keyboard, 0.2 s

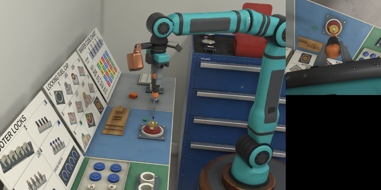R 84 581 1433, 1 100 1, 43 0 -90, 31. Camera 1627, 2 41 91, 100 -5 0

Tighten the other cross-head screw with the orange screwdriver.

> d3 r1 q21 x10
